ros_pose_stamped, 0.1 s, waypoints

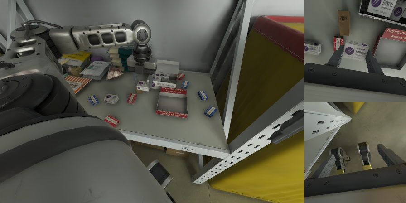R 330 -87 728, 0 0 -100, 0 -100 0, 110. L 357 393 601, -1 0 -100, 53 -85 0, 55. Base. Head 47 46. Camera 95 59 920, 48 51 -72, 73 -69 0
right_pose: {position: {x: 0.3301, y: -0.0870, z: 0.7282}, orientation: {x: 1.000, y: 0.000, z: 0.001, w: 0.000}}
right_gripper: {position: 0.1100}
left_pose: {position: {x: 0.3571, y: 0.3934, z: 0.6014}, orientation: {x: -0.961, y: -0.275, z: 0.004, w: 0.001}}
left_gripper: {position: 0.0546}
base: {forward: 0.0000, left: 0.0000, turn_left: 0.000}
head: {pan: 0.814, tilt: 0.799}

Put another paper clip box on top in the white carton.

right_pose: {position: {x: 0.3302, y: -0.0871, z: 0.7280}, orientation: {x: 1.000, y: 0.000, z: 0.000, w: 0.000}}
left_pose: {position: {x: 0.4770, y: 0.3729, z: 0.6102}, orientation: {x: -0.961, y: -0.275, z: 0.000, w: 0.000}}
left_gripper: {position: 0.0514}
base: {forward: 0.0004, left: 0.0000, turn_left: 0.000}
head: {pan: 0.802, tilt: 0.797}
